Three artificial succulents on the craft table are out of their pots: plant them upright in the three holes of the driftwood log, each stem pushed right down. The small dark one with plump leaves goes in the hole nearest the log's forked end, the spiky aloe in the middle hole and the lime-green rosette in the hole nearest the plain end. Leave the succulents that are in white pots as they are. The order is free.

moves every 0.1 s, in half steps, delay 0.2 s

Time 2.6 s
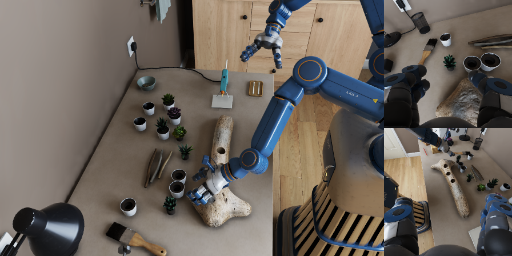C544 R561674519461559429412501548114t500428616i515570617m485570617e639595533 L494722406417556499511518598066t500545616i515456617m485456617e584646450

hold
L500500502500500500500
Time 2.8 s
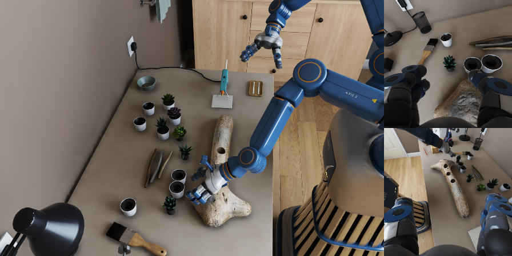C544 R561674519461559429412501548114t500428616i515570617m485570617e639595533 L494722406417556497509518598066t500545616i515456617m485456617e586649452

hold
hold
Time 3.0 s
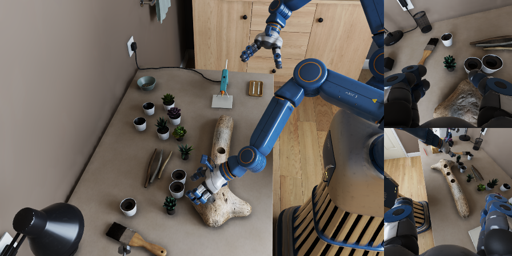C544 R561674519461559429412501548114t500428616i515570617m485570617e638595533 L494722406417556497508518598066t500545616i515456617m485456617e586649452

L479516499500498500500e495528497
L459536500500494500500e487556491
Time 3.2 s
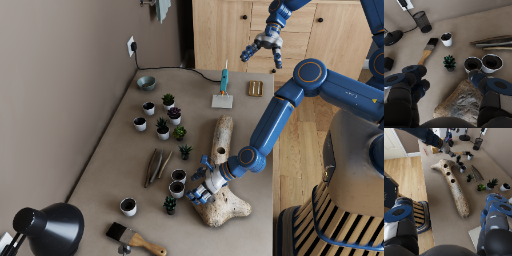C544 R561674519461559429412501548114t500428616i515570617m485570617e638595533 L494722406417556497508518598066t500545616i515456617m485456617e586650452

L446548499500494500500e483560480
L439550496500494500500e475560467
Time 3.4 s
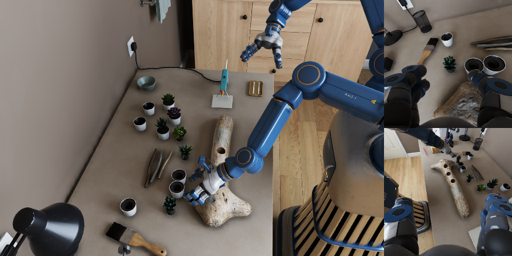C544 R561674519461559429412501548114t500428616i515570617m485570617e638595533 L491725406417556496507518598066t500545616i515456617m485456617e585652452

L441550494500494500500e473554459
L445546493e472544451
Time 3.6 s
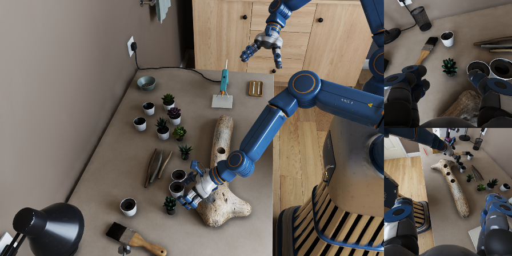C544 R561674519461559429412501548114t500428616i515570617m485570617e638595533 L484730406417556494505518598066t500545616i515456617m485456617e583659450

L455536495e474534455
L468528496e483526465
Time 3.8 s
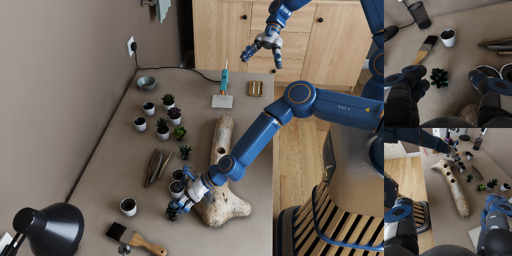C544 R561674519461559429412501548114t500428616i515570617m485570617e639595533 L477736406418556492503518598066t500545616i515456617m485456617e580665445

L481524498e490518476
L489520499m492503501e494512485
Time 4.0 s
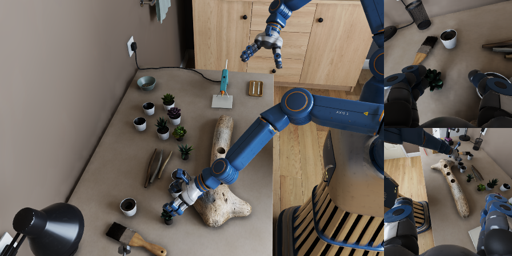C544 R561674519461559429412501548114t500428616i515570617m485570617e638595533 L473738405417555492503519598067t500545616i515456617m491455616e577668440

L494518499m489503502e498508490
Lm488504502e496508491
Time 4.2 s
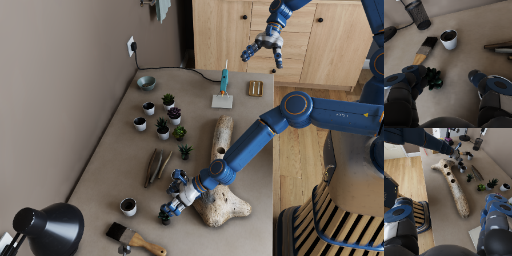C544 R562674519461559429412501548114t500428616i515570617m485570617e638595533 L471739405417555491502520598068t500545616i515456617m494454616e576669438

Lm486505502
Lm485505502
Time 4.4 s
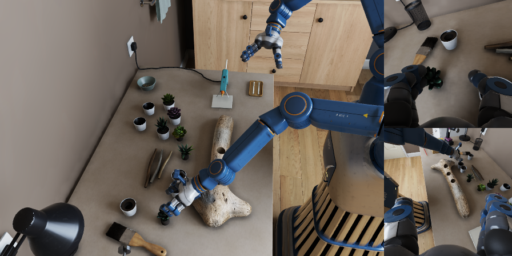C544 R562674519461559429412501548114t500428616i515570617m485570617e638595533 L471739405417555491502520598068t500545616i516456617m494454616e576670438

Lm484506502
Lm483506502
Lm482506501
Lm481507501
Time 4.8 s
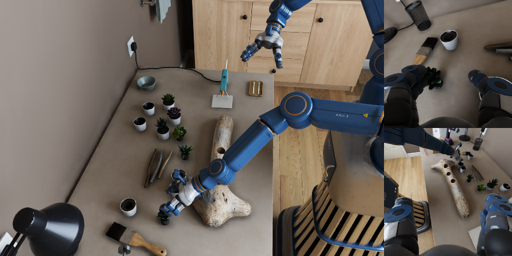C544 R562674519461559429412501548114t500428616i515570617m485570617e638595533 L471739405417555490502521598067t500545616i515456617m493454617e576670438

L500516498m481507500
L500502498m480507500
L501484496m480507499
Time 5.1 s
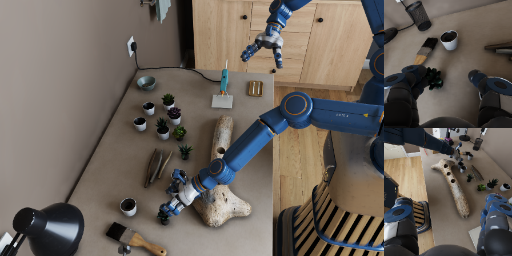C544 R562674519461559429412501548114t500428616i515570617m485570617e638595533 L471739405417555490502521598067t500545616i515456617m492455617e576670438

L516472480506504499500m483506499
L530466464504508501500m487504499
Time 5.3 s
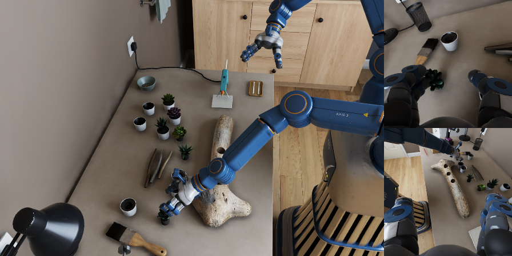C544 R561674519461559429412501548114t500428616i515570617m485570617e638595533 L471737405417555491503520598066t500545616i515456617m486457618e576669438

L535474456502508501500m494501499
L533486459502508501500m508497501
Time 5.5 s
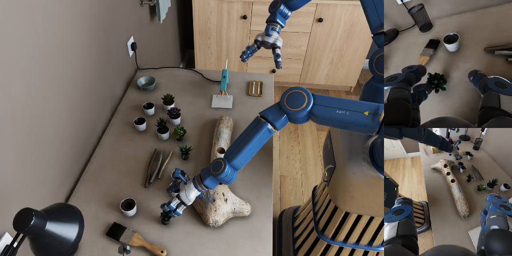C544 R561674519462559429412501548114t500428616i515570617m485570617e638595533 L473734402417556493504519598064t500545616i515456617m474460617e576665439

L520494472m512496501
L507498488500502500500m512496501
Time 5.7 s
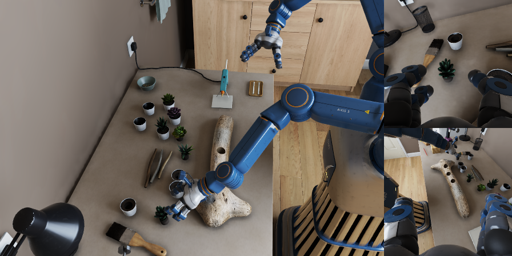C544 R561674519461559429412501548114t500428616i515570617m485570617e638595533 L477732397417555496507519598064t500545616i515456617m471461617e576663440

L503500497500502500500
hold
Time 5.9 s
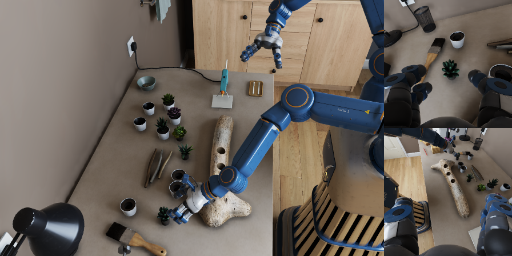C544 R561674519461559429412501548114t500428616i515570617m485570617e638595533 L478731395416555497509518598065t500545616i515456617m480459618e576663439

hold
L500500500
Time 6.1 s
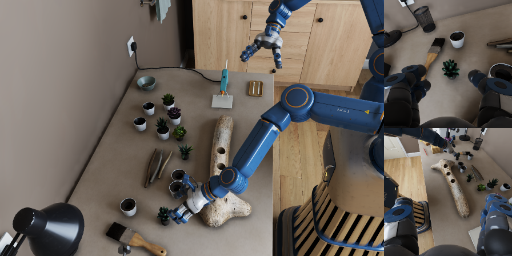C544 R561674519461559429412501548114t500428616i515570617m485570617e638595533 L479731395416555498510518598066t500545616i515456617m484457618e576663439

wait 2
L484512500
L467528500500502500500
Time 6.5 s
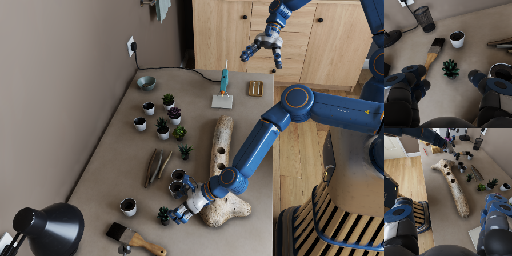C544 R561674519461559429412501548114t500428616i515570617m485570617e639595533 L479731395416555498510518598066t500545616i515456617m484457618e576663439

L460536497
L460532497
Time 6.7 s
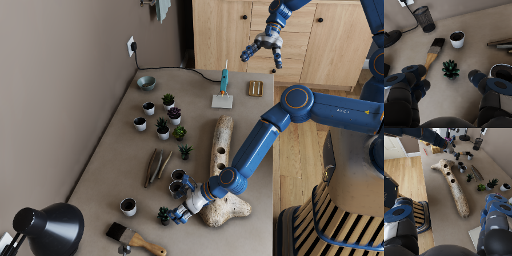C544 R561674519461559429412501548114t500428616i515570617m485570617e638595533 L477732395416555498510518598066t500545616i515456617m484457618e575664438

L467526500
L475520500
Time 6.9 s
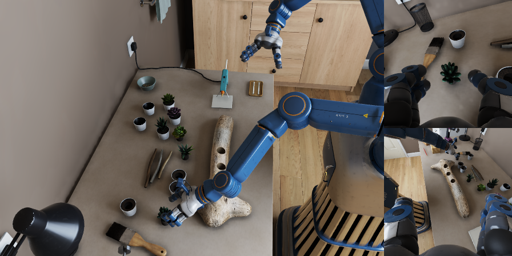C544 R561674519461559429412501548114t500428616i515570617m485570617e639595533 L473737395416555499511518598066t500545616i515456617m484457618e573668433

L485512499
L494504499
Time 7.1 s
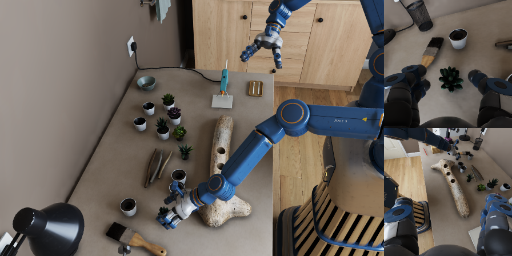C544 R561674519461559429412501548114t500428616i515570617m485570617e639595533 L469740395416555499511518598066t500545616i515456617m484457618e572671429

hold
hold
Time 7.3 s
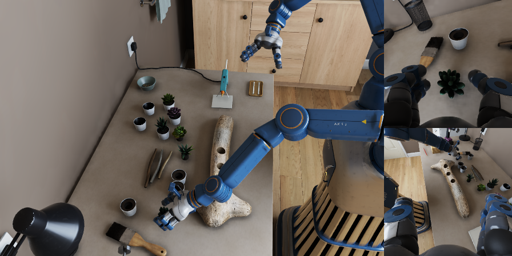C544 R561674519461559429412501548114t500428616i515570617m485570617e639595533 L467741395416555499511518598066t500545616i515456617m484457618e571672426

L500500500
hold
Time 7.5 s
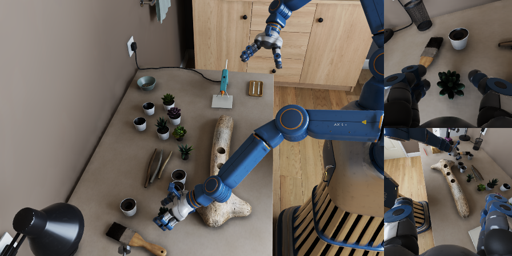C544 R561674519461559429412501548114t500428616i515570617m485570617e639595533 L466741395416555499510518598066t500545616i515456617m484457618e571672426

hold
hold
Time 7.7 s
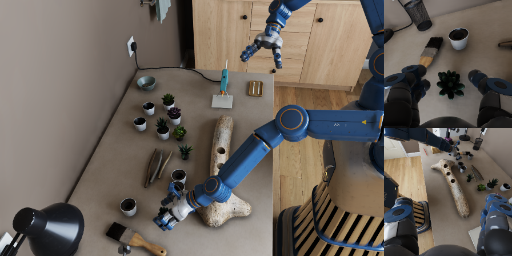C544 R561674519461559429412501548114t500428616i515570617m485570617e638595533 L466742395416555499511518598066t500545616i515456617m484457618e571672426

hold
Lt500497500i500503501m501503500
Lt500492500i500508501m501508500
Lt500488500i500512500m500512500
Lt500488500i500512500m500512500
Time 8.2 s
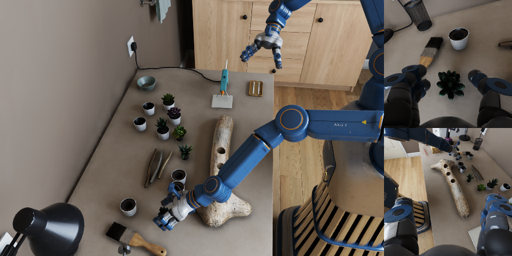C544 R561674519461559429412501548114t500428616i515570617m485570617e638595533 L466742395416555499511518598064t500544616i515457617m485458618e571672426

Lt500487499i500513499m500513499
Lt500487500i500513500m500513500
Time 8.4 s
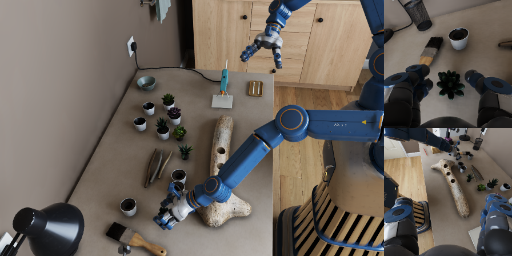C544 R561674519461559429412501548114t500428616i515570617m485570617e638595533 L466742395416555499511518598051t500538616i515463618m485464618e571672426

Lt500487500i500513500m500513500
Lt500497500i500501500m500501499
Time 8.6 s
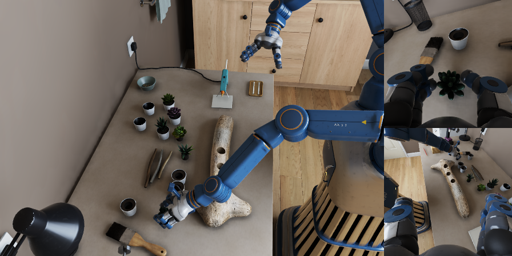C544 R561674519461559429412501548114t500428616i515570617m485570617e638595533 L466742395416555499511518598038t500531616i515470618m485470618e571672426

Lt500500498i500499498m500503497
Lt500494497i500504498m501508497
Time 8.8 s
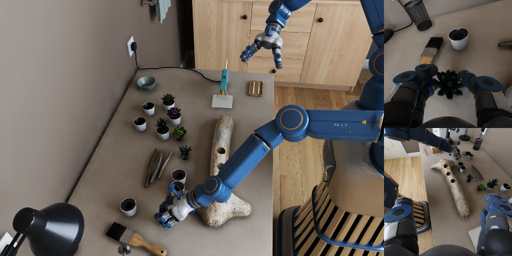C544 R561674519461559429412501548114t500428616i515570617m485570617e638595533 L466742395416555499511518598028t500526617i515476618m484473619e571672426

hold
Lm500506500
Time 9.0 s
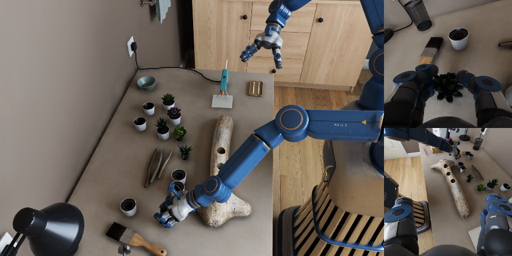C544 R561674519461559429412501548114t500428616i515570617m485570617e638595533 L466742395416555499511518598028t500526616i515475617m484475617e571672426

Lm501506499
Lt500496499m501507498
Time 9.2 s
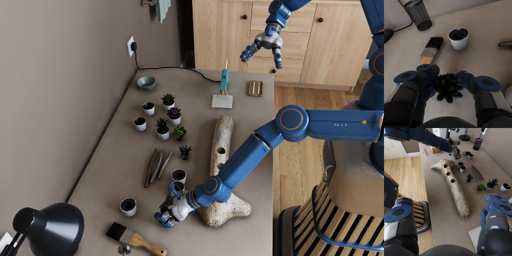C544 R561674519461559429412501548114t500428616i515570617m485570617e638595533 L466742395416555499511518598024t500523615i515478616m484476618e571672426

hold
L502496500m502507497
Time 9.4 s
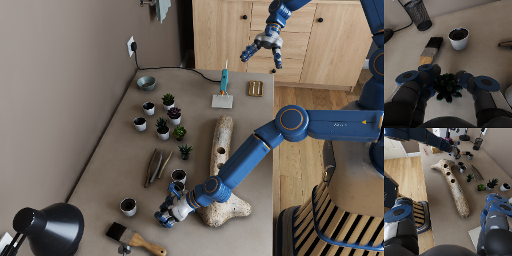C544 R561674519461559429412501548114t500428616i515570617m485570617e638595533 L466742395416555499511518598023t500523615i515480616m484475619e571672426

L504480501
L505460503500504500500
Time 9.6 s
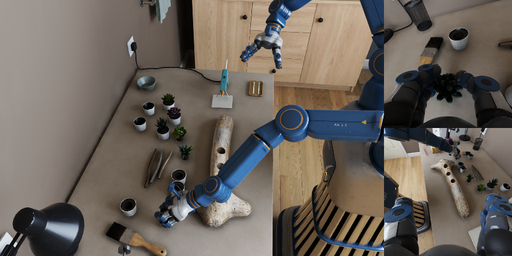C544 R561674519461559429412501548114t500428616i515570617m485570617e638595533 L466742395416555499510518598023t500523616i515480616m483475619e571672426

L508440506501514498500
L512430505501524498500
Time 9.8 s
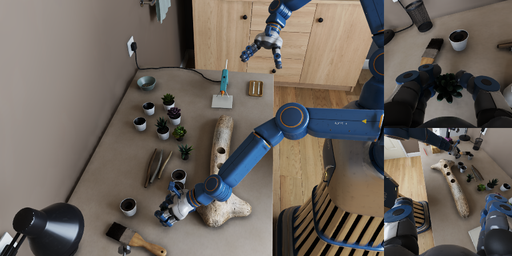C544 R561674519462559429412501548114t500428616i515570617m485570617e638595533 L467739395416555499511518598023t500523616i515480616m484476619e571671427

L515426509503532497500
Re500500500 L519426512503536495500e496446491
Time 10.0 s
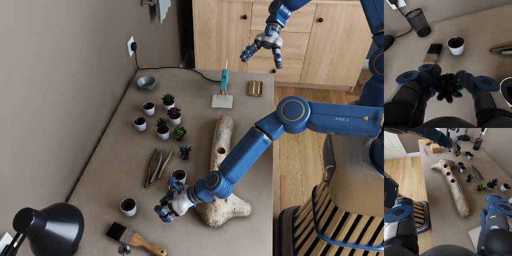C544 R561674519462559429412501548114t500428616i515570617m485570617e638595533 L468731395417555505518518597023t500523616i515480616m484476618e571665428

L536436520503538495500
L551452531503538495500
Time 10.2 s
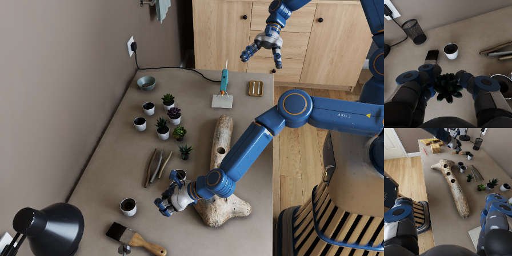C544 R561674519462559429412501548114t500428616i515570617m485570617e638595533 L469723396419556516530516594023t500523616i515480616m484476618e570659428

L559472539503538495500
L564490542503538495500
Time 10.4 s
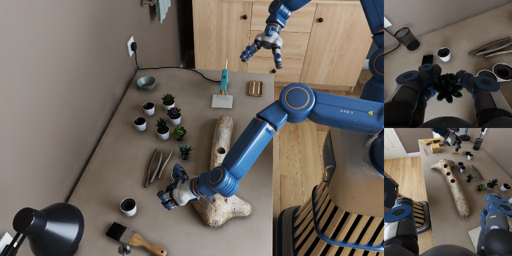C544 R561674519462559429412501548114t500428616i515570617m485570617e638595533 L474717399423557528543515589023t500523616i515480616m484476618e570653427

L566500543503538495500e505494511
L568502543503540495500e505500511
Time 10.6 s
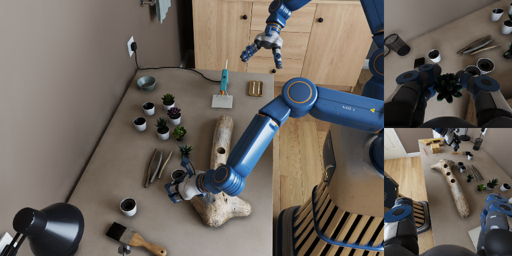C544 R561674519462559429412501548114t500428616i515570617m485570617e638595533 L481715403429558539556513582023t500523616i515480616m484476618e571650429

L569502545503540495500e505500511
L567502545505538495500e505502511
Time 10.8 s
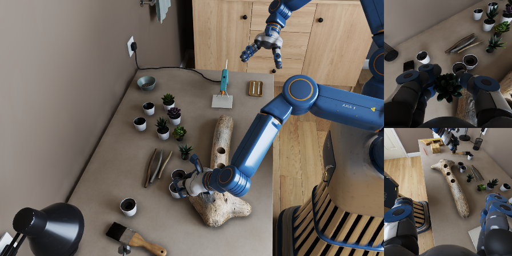C544 R561674519462559429412501548114t500428616i515570617m485570617e638595533 L488715408436559549567512573023t500523616i515480616m484476618e572648430

L566502543505538495500
L568504543503540495500
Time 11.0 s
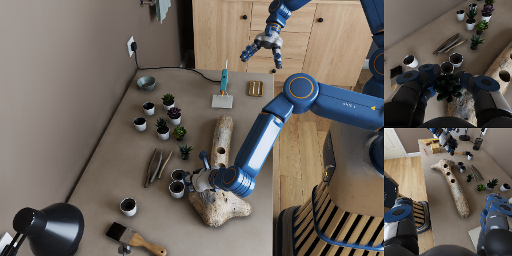C544 R561674519462559429412501548114t500428616i515570617m485570617e638595533 L496715413445559558577510563022t500523616i515480616m484476618e572648432

L566506543503540495500
L561512540503536495500
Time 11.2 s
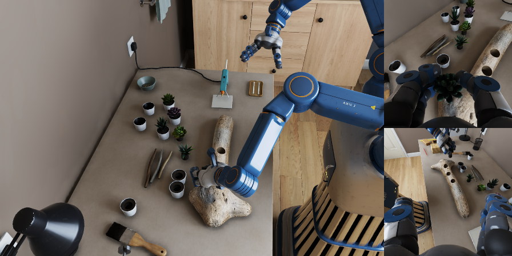C544 R561674519462559429412501548114t500428616i515570617m485570617e638595533 L503715417455559566585508551022t500523616i515480616m484476618e573648433

L546522530503524497500e505520513
L529528518502512500500
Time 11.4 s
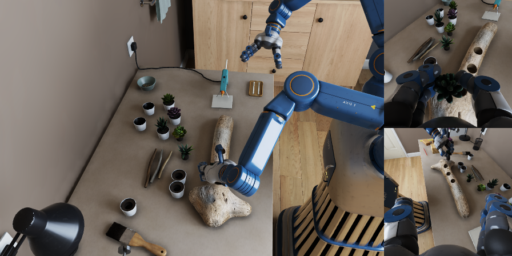C544 R561674519462559429412501548114t500428616i515570617m485570617e638595533 L510716422466559573592506539022t500523616i515480616m484476618e573648434

L515520509500506500500m503507498
L505508503
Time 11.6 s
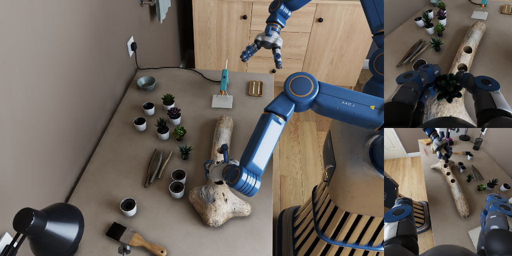C544 R561674519461559429412501548114t500428616i515570617m485570617e638595533 L515719425471559576595505532022t500523616i515480616m484476618e574650436

hold
hold
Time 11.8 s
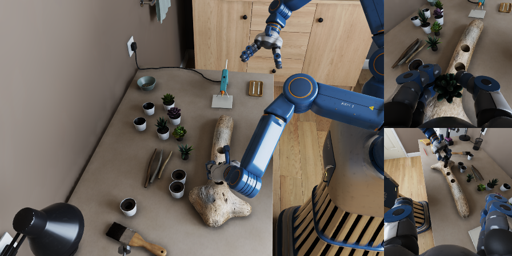C544 R561674519461559429412501548114t500428616i515570617m485570617e639595533 L516721425473559576595505531023t500523616i515480616m484476619e574652436

hold
L502504501500500498500
L502508501499498496500
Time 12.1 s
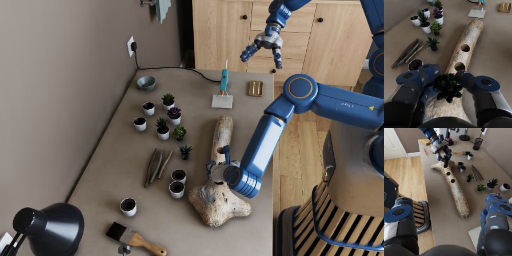C544 R561674519461559429412501548114t500428616i515570617m485570617e639595533 L516721425473559576595505530023t500523616i515480616m484475619e574652436

L500514500
L500520500
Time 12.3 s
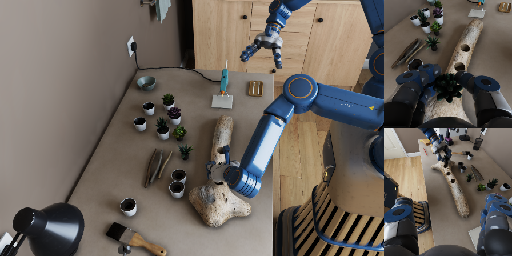C544 R561674519461559429412501548114t500428616i515570617m485570617e639595533 L516721425473559576595504530023t500523616i515480616m484475619e574652436

L502526500
L502528500
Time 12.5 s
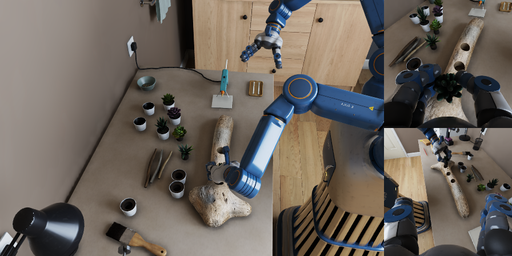C544 R561674519461559429412501548114t500428616i515570617m485570617e639595533 L516723426473560575595503531023t500523616i515480616m484475619e574653436

L500526500
Re498500500 L500524500e500522500
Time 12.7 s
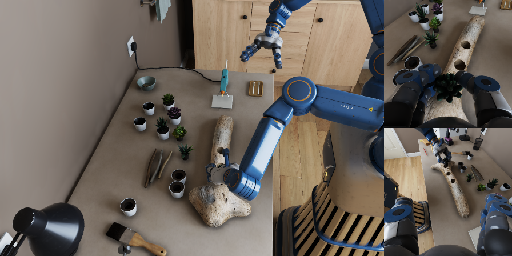C544 R561674519461559429412501548114t500428616i515570617m485570617e639595533 L516725426473560575595503531023t500523616i515480616m484475619e574654436

L500526500
L502526500
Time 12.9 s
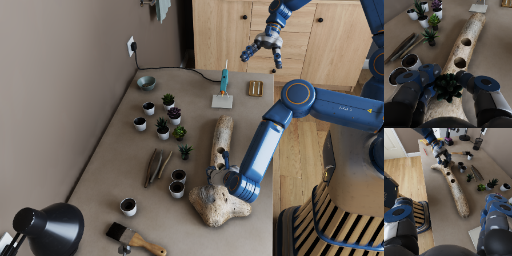C544 R561674519461559429412501548114t500428616i515570617m485570617e639595533 L516729426473560576595503531023t500523616i515480616m484475619e573656435

L502520500
L502520500
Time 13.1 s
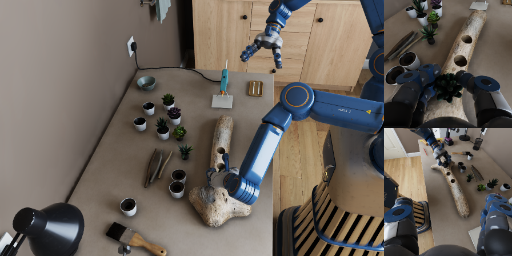C544 R561674519461559429412501548114t500428616i515570617m485570617e638595533 L516732426473560575595503531023t500523616i515480616m484476619e573659435

L500518502m498507497
hold
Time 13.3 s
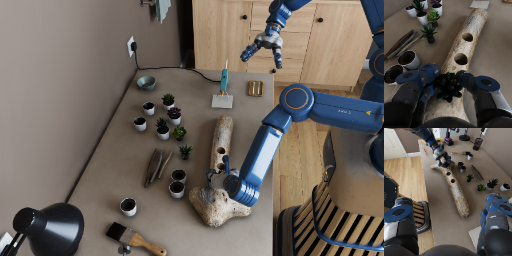C544 R561674519461559429412501548114t500428616i515570617m485570617e638595533 L516733425473559576595504531023t500524616i516481616m487475619e573660434

Lm494507497
hold
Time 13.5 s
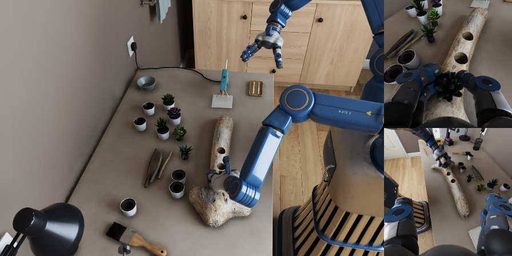C544 R562674519461559429412501548114t500428616i515570617m485570617e638595533 L516733425472559576595504531024t500525616i517481616m490475618e573660434

Lt500496498m498506498
Lt500499500i499500500m498502500
Lt500501500i500499500m500499500
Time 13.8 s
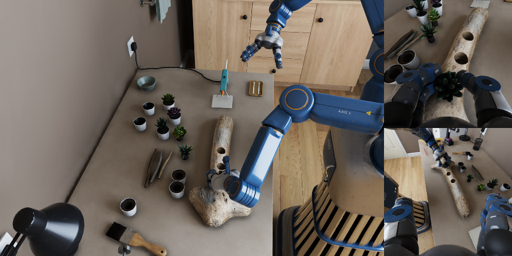C544 R562674519461559429412501548114t500428616i515570617m485570617e638595533 L516734425472559576595505532024t500525616i517481616m490475618e573660434

L500508502t500501500i500498500
Lt500501499i500497500m498498500
